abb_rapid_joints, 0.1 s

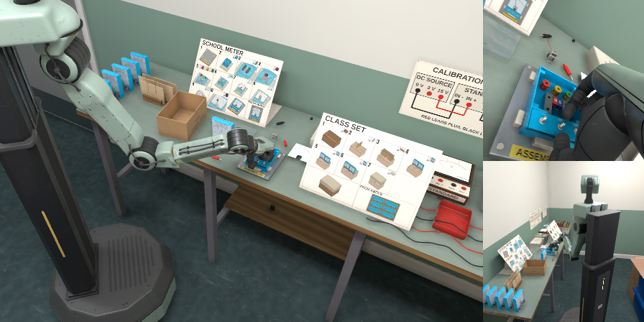R joints 18 22 89 32 -81 -47, 687 -72 836, 10 5 -99, 85 52 11, 13, tips 20 33 129, 24 76 131, 8 54 76, -14 52 67. Torso joints 614. Base. Camera 282 -1187 1947, 21 70 -68, 96 -26 2
MoveAbsJ [18.5,21.6,89.3,31.9,-81.0,-46.6], vmax, fine, tool0;
g_MoveTo 12.8;
Set_thumb [20.4,33.4,129.3];
Set_index [23.9,76.2,131.5];
Set_middle [8.2,54.4,76.2];
Set_ring [-13.7,52.2,67.2];
Set_torso [613.5];
Set_base [0.0,0.0,0.0];

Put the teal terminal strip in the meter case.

MoveAbsJ [18.4,22.5,87.7,32.4,-81.5,-45.2], vmax, fine, tool0;
g_MoveTo 0.0;
Set_thumb [23.5,38.4,125.9];
Set_index [24.6,70.1,128.9];
Set_middle [8.2,54.4,76.1];
Set_ring [-13.7,52.2,67.1];
